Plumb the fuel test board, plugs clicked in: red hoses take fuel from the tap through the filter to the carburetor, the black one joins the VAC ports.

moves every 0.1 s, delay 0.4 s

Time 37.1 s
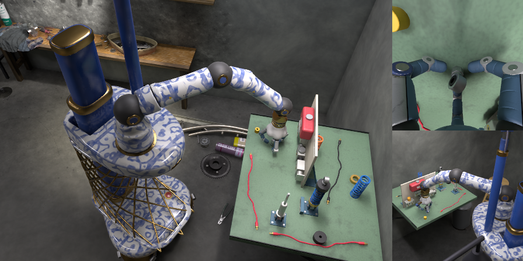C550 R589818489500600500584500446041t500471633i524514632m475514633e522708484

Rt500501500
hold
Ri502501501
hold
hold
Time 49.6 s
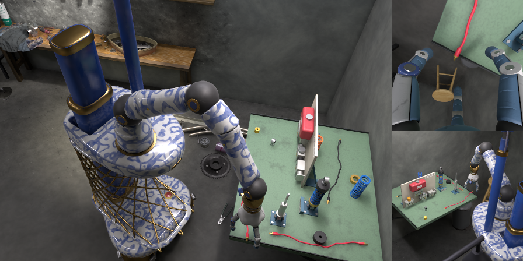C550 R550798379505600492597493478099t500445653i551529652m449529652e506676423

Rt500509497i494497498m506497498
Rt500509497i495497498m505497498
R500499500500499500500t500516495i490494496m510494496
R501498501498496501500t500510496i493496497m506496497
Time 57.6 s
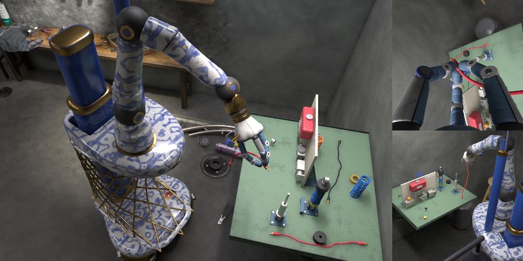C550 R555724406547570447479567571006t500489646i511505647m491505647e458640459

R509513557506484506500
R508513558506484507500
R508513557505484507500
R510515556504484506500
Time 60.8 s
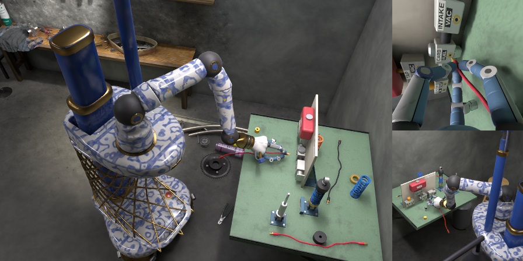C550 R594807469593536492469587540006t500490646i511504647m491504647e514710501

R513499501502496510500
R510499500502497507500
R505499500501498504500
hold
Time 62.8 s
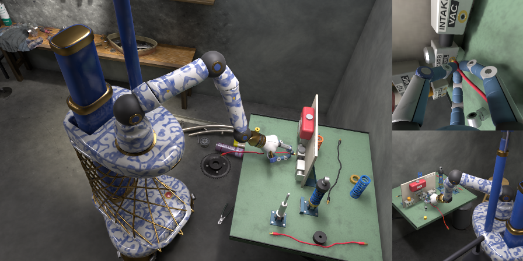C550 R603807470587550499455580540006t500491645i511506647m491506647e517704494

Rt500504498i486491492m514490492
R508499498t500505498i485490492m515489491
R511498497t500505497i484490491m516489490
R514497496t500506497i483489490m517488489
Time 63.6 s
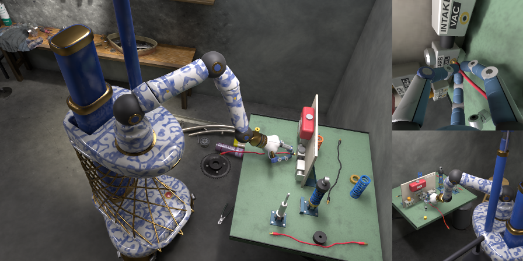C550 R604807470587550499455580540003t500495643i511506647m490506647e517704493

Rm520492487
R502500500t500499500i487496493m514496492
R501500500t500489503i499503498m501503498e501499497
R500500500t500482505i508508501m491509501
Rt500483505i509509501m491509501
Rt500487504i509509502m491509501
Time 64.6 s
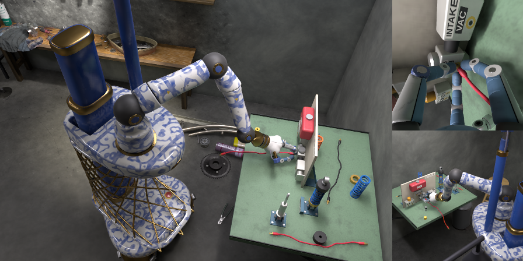C550 R606806469587550499455580540016t500488643i516508646m484508646e518704491

R498500501499501497500t500495503i496498499m503498499
R493501503499502495500t500502500i489494495m510494495
R491502504499502494500t500511495i482489490m518490490
R490501503499502494500m516491491
R493501502499501496500t500494503i506504504m494504504
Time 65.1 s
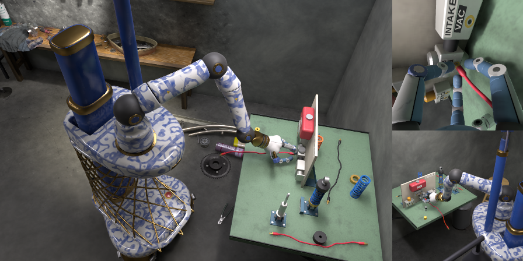C550 R605807469587550499455580540023t500485643i519511646m481511646e518704491

Rt500488506i509508506m491508506
Rt500487506i510509506m490509506
Rt500495502i505504502m495504502
Rt500499500i500500499m499500500
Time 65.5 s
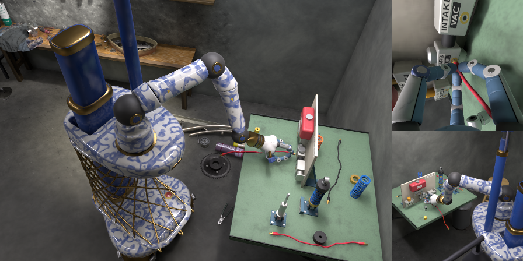C550 R602807470590542495463584540003t500492641i510503642m490503642e516708497

Rt500501500m502498499
hold
Rt500501500
hold
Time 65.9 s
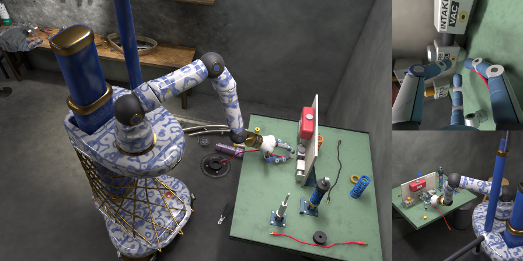C550 R601807470591542495464584540027t500479647i519511648m481511648e516708497

hold
hold
hold
hold
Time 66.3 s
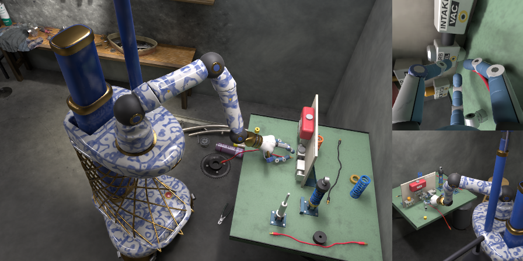C550 R601807470591542495464584540024t500480647i517510646m483510647e515708497

hold
hold
hold
R495491500t500496500i503502501m496502500
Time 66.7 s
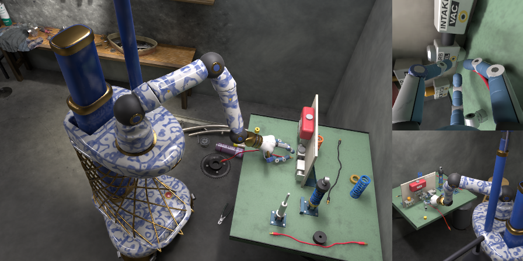C550 R601807470591542495464584540023t500480647i517510646m483510647e515708497

R489482500502501503500t500490500i508505501m491505500
R478477502506504510500t500490500i509505500m491505500
R470478504509506517500m493504500
R466485506512508522500
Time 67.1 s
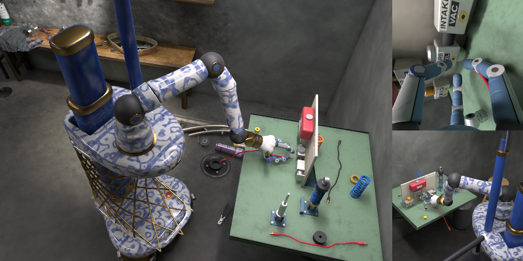C550 R601807470591542495464584540023t500480647i517510646m483510647e515707498

R467495506513509525500
R468501507512509526500
R467504507512510526500
R465507508511511526500
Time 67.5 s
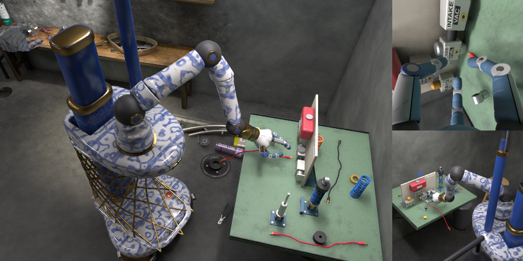C550 R591798472582557495453572550043t500470647i525515647m475515647e509686493

R465510508510511526500
R465512508508511527500
R465514507506511527500
R465515508503512528500e509509494
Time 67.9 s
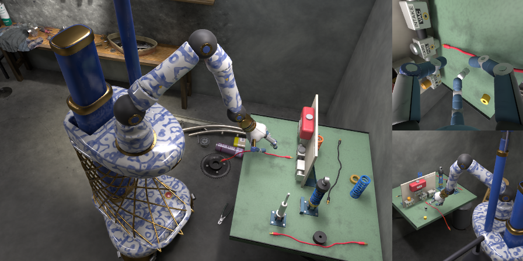C550 R576800476555583498440541569045t500470647i526515646m474515647e506673481

R467514507499512528500e510515506
R469514507495511527500e511521515
R470517505492511526500e513529519
R473528504491510523500e517540521
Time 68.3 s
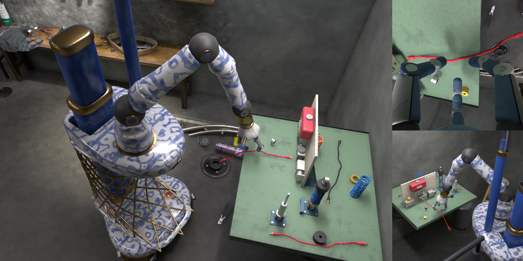C550 R560805479521598501443511581045t500470647i526515646m474515647e509673473

R478538503492507518500
R486535501494504510500
R494525500497502504500
R498512499
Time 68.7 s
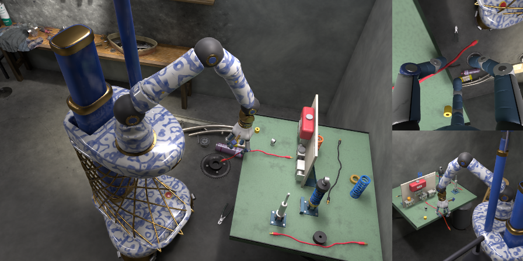C550 R547811482486599495454498589045t500470647i526515646m474515647e512680478

R499504499
hold
hold
R498505500503501500500t500504500i498499500m503498500
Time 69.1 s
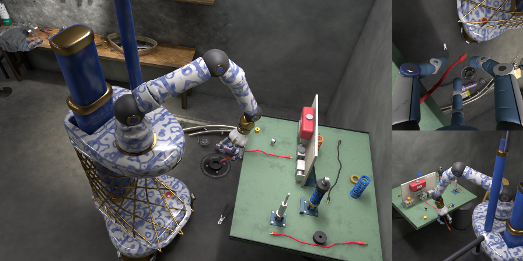C550 R540825483468594488461498592045t500470647i526515646m474515647e518695484

R496511500506503499500t500506500i496498500m505497500
R495513500507504499500t500506500
R495513500507505499500i496498500m504498500
R495513501507505499500t500503499i498499499m503498499
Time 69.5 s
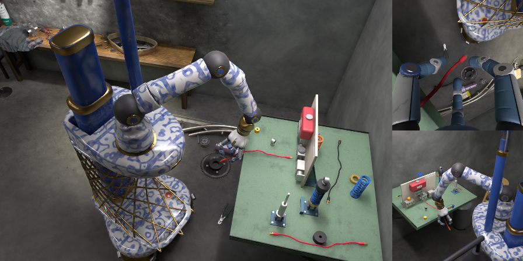C550 R539826482468594489461498592045t500470647i526515646m474515647e519696483

R495512500507504500500t500507497i492495497m508495496
R497507500504502500500t500500499i498499500m501500500
Rt500498501
hold
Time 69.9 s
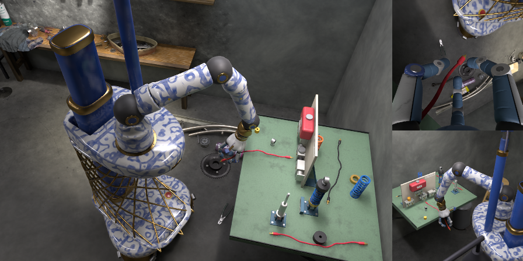C550 R538832483469595500467489594034t500476647i522513646m478512647e522699475

hold
R501502499t500502500i499499500m502499500
R501503499500500501500t500506500i497498500m504497500
R501502499
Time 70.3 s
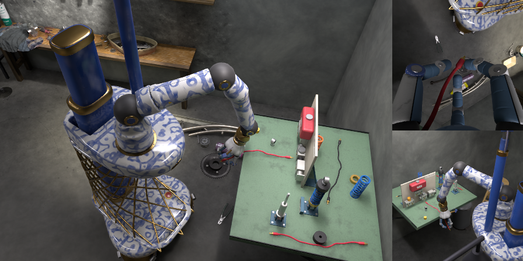C550 R537834483469595506470485594029t500477646i519511646m481511646e523700473

R501501500t500505500i497498500m504497500
Rt500505500i496498500m504498500
Rt500505500m505498500
Rt500505500i496498500m505498500
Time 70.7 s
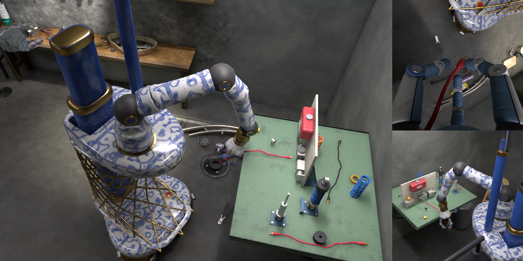C550 R537835483469595506470484594025t500480647i518511646m482510647e523701472

Rt500505500i496498500m505497500
Rt500505500i496498500m505497500
Rt500506500i496497500m505497500
Rt500506500i500499500m505497500
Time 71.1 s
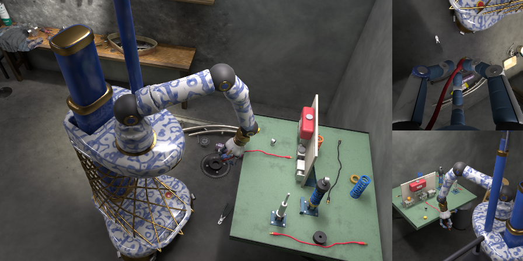C550 R537835483470595506470485594016t500485647i515509646m486508647e523701473

Rt500507499m506496499
Rt500504498i498499499m503497498
Rt500514492i484491491m516490489
Rt500523485i474485482m527483479
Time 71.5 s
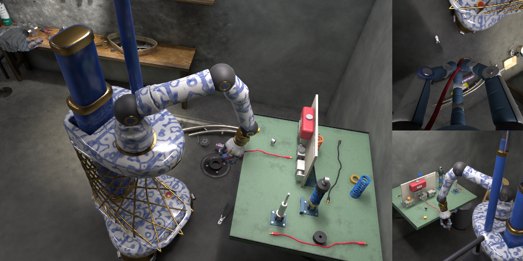C550 R537835483470595506470485594007t500490648i512507647m491506648e523701473

Rt500522486i476486483
Rt500520488i481489487m525484482
hold
Rt500516491i487492492m520487487
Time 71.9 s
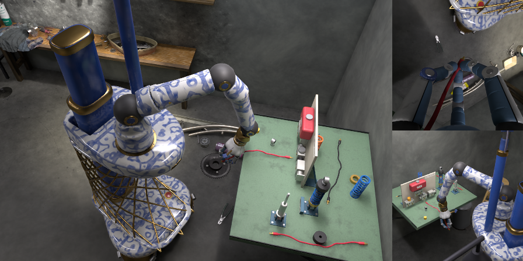C550 R537835483470595506470485594003t500492648i508505645m491506648e523701473

Rt500512494i492495495m515490491
Rt500508496i496498498m511493494
hold
Rt500509496
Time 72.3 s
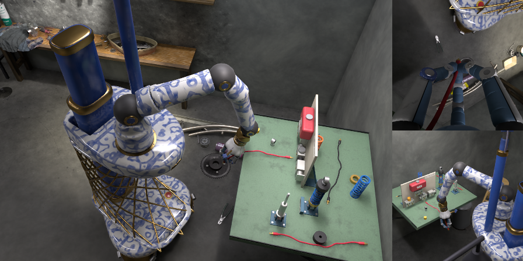C550 R537835483470595506470485594002t500492648i506504645m491506648e523701473

hold
hold
hold
R499491500500501501500
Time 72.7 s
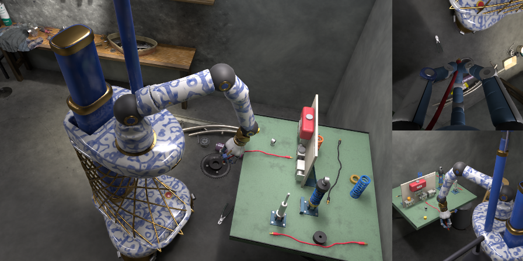C550 R537835483470595506470485594002t500491648i507504645m491506648e523701473

R500479500
R500462500499502500500e488468502
R501447500498505499500e481456504
R501440500497509499500e475451504
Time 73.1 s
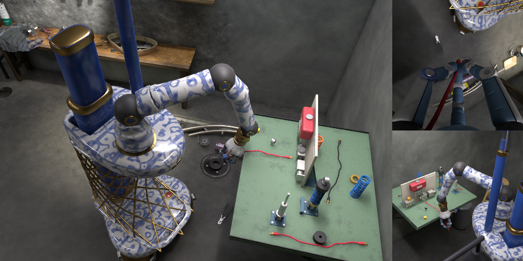C550 R537835483470595506470485594002t500492648i507504645m491506648e523701473

R501439499495513497500
R502442499493518496500
R502448499493522495500
R503454499493525493500
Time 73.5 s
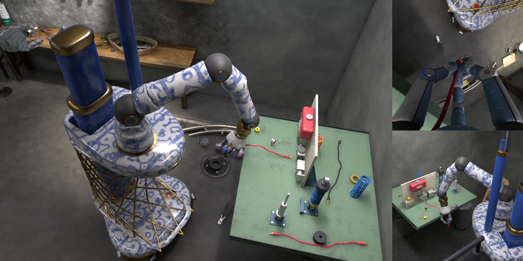C550 R537817483471596505475487596002t500492648i507504645m491507648e515682473

R503459499493527492500
R504462499494528492500
R504463499495529492500e469478508
R503464498496528492500
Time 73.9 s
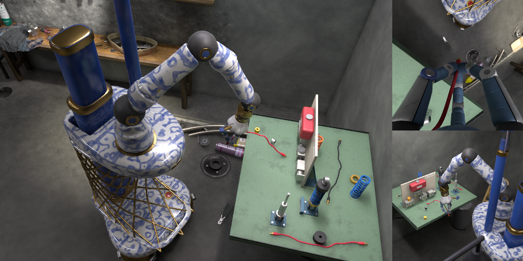C550 R539795482478597504498496600002t500492648i507504645m491507648e505668475

R503465499497527492500
R503465498499528492500
R503464498500528492500
R503464498501528492500
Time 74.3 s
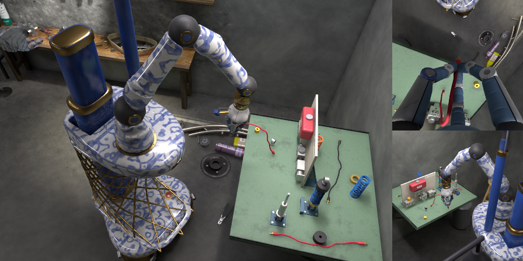C550 R541776481492600501544502590002t500492648i507504645m491507648e487654478

R504465498502528492500
R504465498503528492500
R503466498504527492500
R503466498505527492500
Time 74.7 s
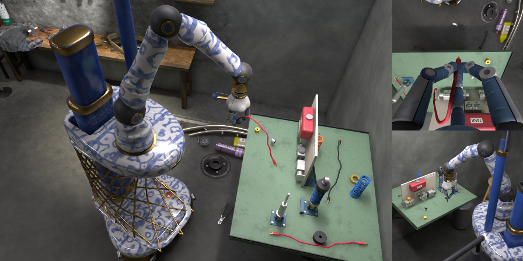C550 R542763481503600501573497569002t500492648i507504645m491507648e477648476

R504467498506526492500
R505468498507526492500
R506470497508526492500
R508474497509527493500
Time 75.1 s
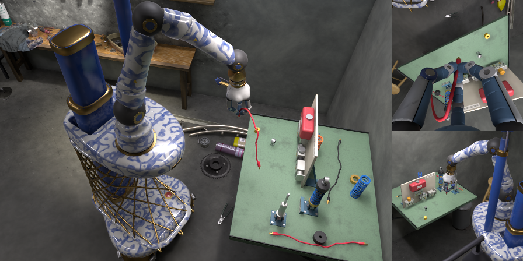C550 R544748480515599502593485533002t500492648i507504645m491507648e465643471

R511480497510527493500
R516487497510527492500
R520494497510527492500
R524503497511527491500
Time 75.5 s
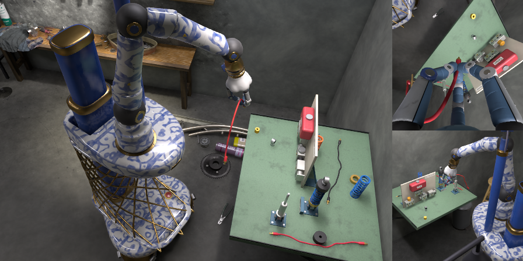C550 R547732479529596504595472489002t500492648i507504645m491507648e455639461

R527512496510526490500
R529523496509524489500e517506526
R528532497509521487500e522509532
R525539498507515485500e525511529
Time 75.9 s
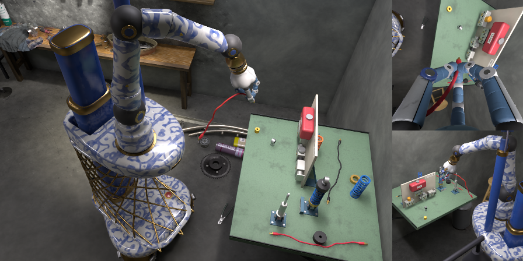C550 R555727478541591504578467447002t500492648i507504645m491507648e455639461

R520544496504510484500
R516547496502507484500
R514549496501505484500e542521515
R514549497500504485500
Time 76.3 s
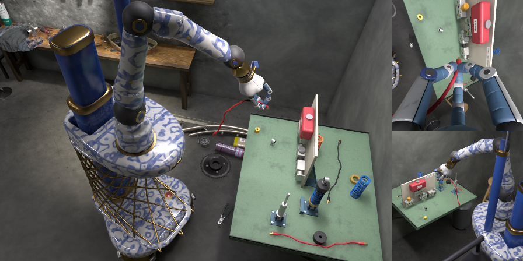C550 R567738476557582500550466420002t500492648i507504645m491507648e465643473

R515551498501504485500
R515553498501504484500
R516554497500504483500
R517555497500504483500e547572532
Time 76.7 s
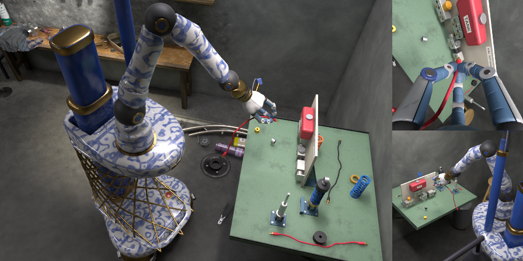C550 R574755474572570496534460415002t500492648i507504645m491507648e477649478

R518556497500503483500e541579528
R519554497500503485500e533578519
R520551496499502488500e526572509
R516538496499501493500e516551502
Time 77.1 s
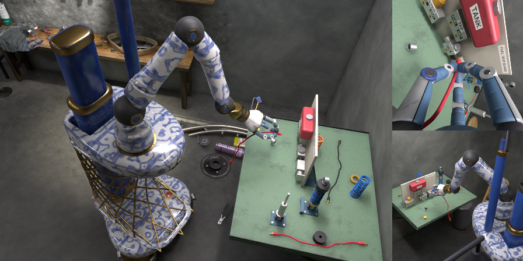C550 R583780472587549490516454413002t500492648i507504645m491507648e504677493

R511526497500501496500e509534500
R505513498
R501504499
hold
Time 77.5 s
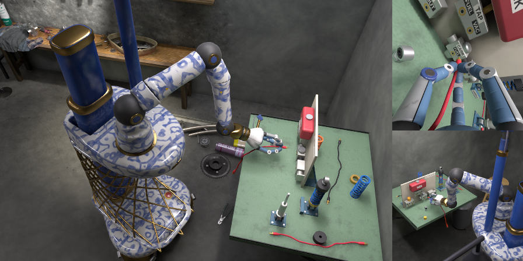C550 R591801470594531486503452412002t500492648i507504645m491507648e515705497

hold
hold
R505501499495500500500
R510502499490500500500
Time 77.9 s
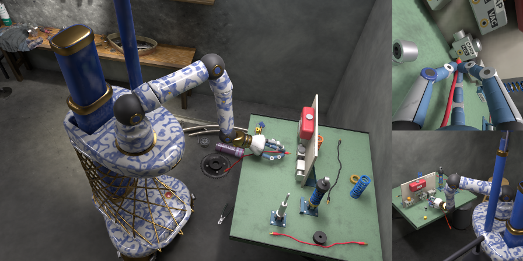C550 R593806470595529485501453412002t500492648i507504645m491507648e516710497

R512502500488500500500
R510501500489500500500
R506501500493500500500
hold
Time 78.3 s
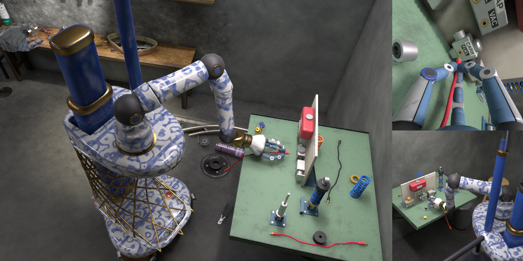C550 R594806469594529484501450413002t500492648i507504645m491507648e516710498

hold
hold
hold
hold
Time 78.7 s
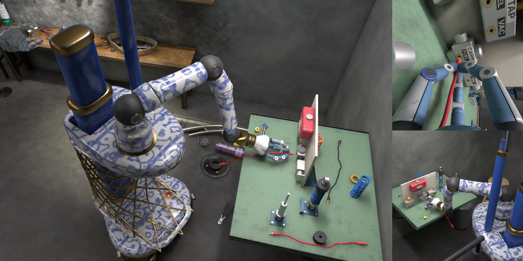C550 R598807469594526480501438422002t500492648i507504645m491507648e515714500

hold
R501500499
R502500499
R503500499
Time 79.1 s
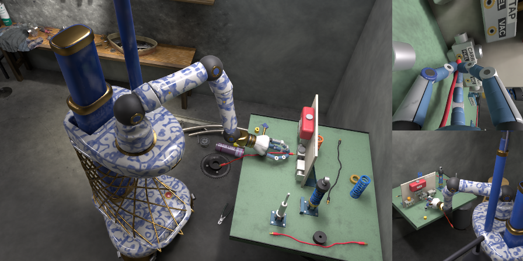C550 R598807469594526480501438422002t500492648i507504645m491507648e515714500

R504500500
R504501501
R504502502
R505503502
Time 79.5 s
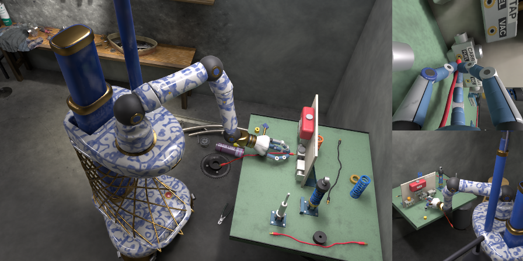C550 R599807469594526480501438422002t500492648i507504645m491507648e515714500

R506503502t500509495i494497497m512492493
R507502500t500510494i493496496m513491492
R508500499t500511494i492495496m514491492
R507500498t500512494i490494495m515490491
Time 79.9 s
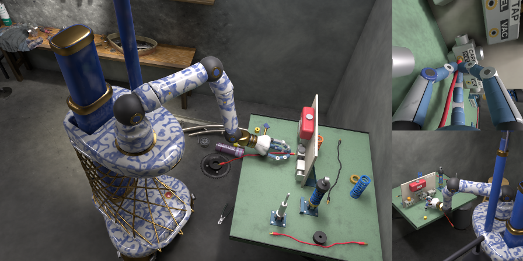C550 R600807470594526480501438422003t500492648i507504645m491507648e515715500

Rt500513493i489494494m516490490
Rt500514493i488493493m517489490
Rt500515492i487493492m518488488
Rt500516492i486492492m519488488
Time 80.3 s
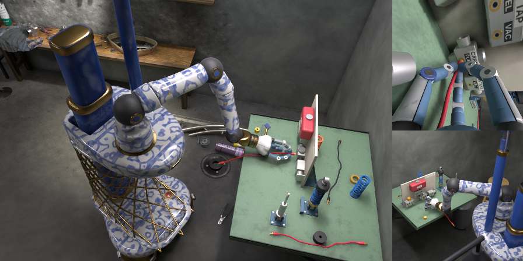C550 R601808470594526480501438422003t500491648i508504645m491506648e515716500

Rt500517491i485492491m520487487
Ri484491490m521487486
Rt500518490i483490489m522486485
Rt500519489i482490488m523485484
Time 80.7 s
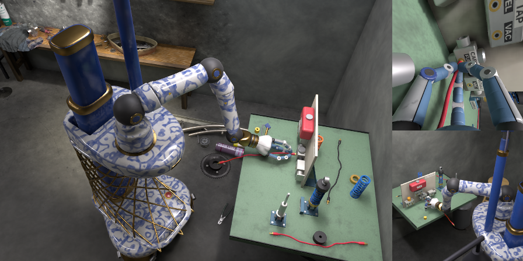C550 R601808470594526480501438422003t500492648i508504645m491506648e515716499

Ri482489487m524485483
Rt500520488i481489486m525484482
R504500498t500521487i480488485m526484481
R506500498t500522487i479488484m527483480
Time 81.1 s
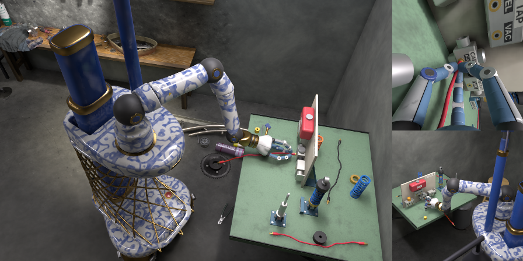C550 R601808470594526480501438422003t500492648i507504645m491506648e515716499

R508500497t500523486i478487483m528483479
Ri477487483m528482478
Rt500524485i476486482m529482477
Rt500525484i476486481m530481476
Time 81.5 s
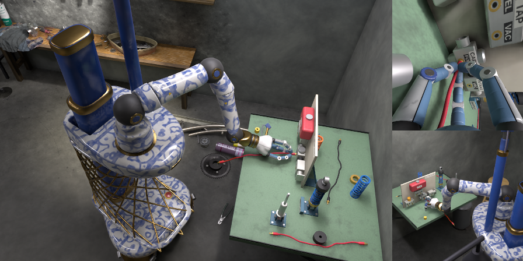C550 R601808470594526480501438422002t500492647i507504645m491506648e516716499

Ri475485480m531481475
R507501498t500526483i474485479m532480474
R509501497t500527482i473485478m533480472
R508501497i473484477
R502500499
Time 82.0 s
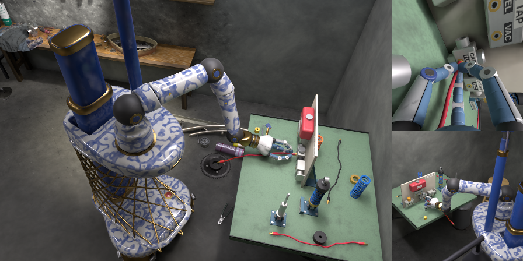C550 R602808470594526480501438422002t500492647i507504645m491506648e516716499

R498500500
R498500500
hold
Rm533479471
hold
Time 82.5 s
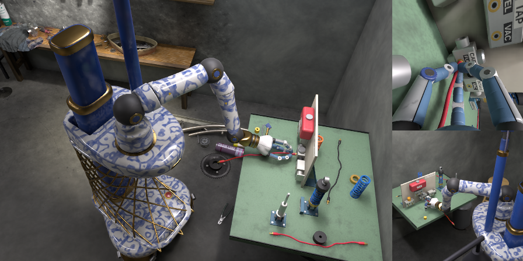C550 R602808470594526480501438422002t500492647i507504645m491507648e516716499

hold
hold
hold
hold
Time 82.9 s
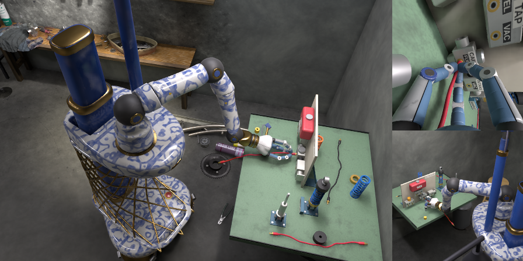C550 R601808470594526480501438422002t500492647i507504645m491506648e516716499

hold
Rt500524484i476486480m530481475
R500501499t500512492i487493491m517489487
Rt500497498i502501500m500498497
